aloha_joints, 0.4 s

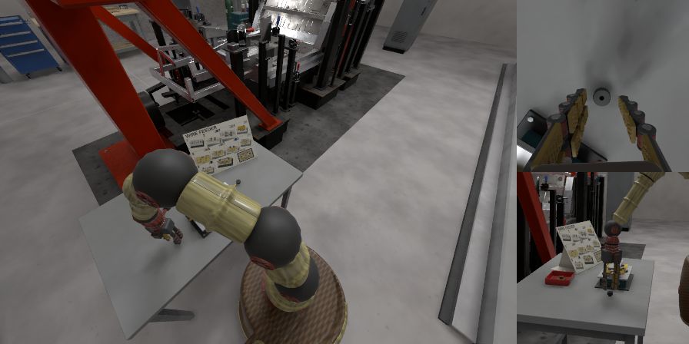R joints -27 21 36 90 0 32 -109, 528 252 57, 0 0 -100, 70 71 0, 45. Torso joints 257. Base. Camera 35 144 923, 47 -42 -77, -66 -75 1
[-0.468, 0.374, 0.626, 1.570, 0.001, 0.563, -1.897, 0.34, 0.257, 0.000, 0.000, 0.000]

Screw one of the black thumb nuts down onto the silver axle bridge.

[-0.465, 0.398, 0.635, 1.558, 0.016, 0.546, -1.913, 0.34, 0.257, 0.000, 0.000, 0.000]
